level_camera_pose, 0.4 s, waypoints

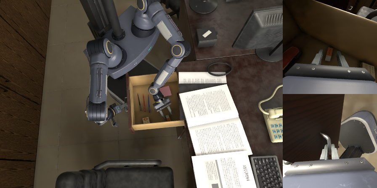R -231 1358 422, 57 60 57, -69 72 -6, 10. L 64 1376 345, 37 67 -64, -87 0 -50, 46. Camera 1438, -8 94 34, 100 8 0
R442839356557560557431572494010 L516844336537567436413500450046

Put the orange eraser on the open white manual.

R442840355557561556430571494000 L518854332526567430406500465046
